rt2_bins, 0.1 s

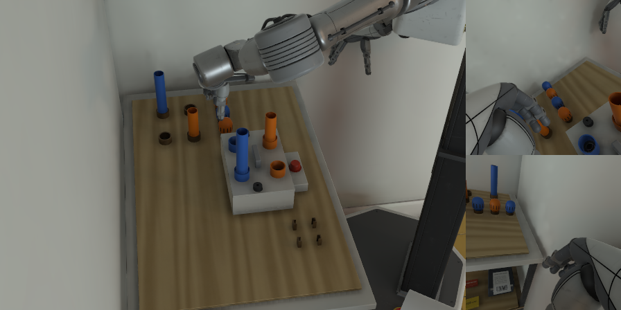R 275 -203 900, 5 33 -94, 99 -11 1, 104, tips 9 -10 133, 25 112 135, 7 113 135, -11 113 131. L 495 323 1049, -4 -2 -100, -48 88 0, 48, tips 13 -19 134, 26 -83 136, 7 -83 135, -11 -43 71. Base. Camera -49 1509 2079, 29 -68 -68, -92 -39 -1

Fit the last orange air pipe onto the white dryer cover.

0 128 128 128 128 128 128 0 128 128 128 128 128 128 128 128 128 128 128 128 140 119 119 128 128 128 138 128 128 128 128 128 128 128 128 128 128 128 128 128 128 128
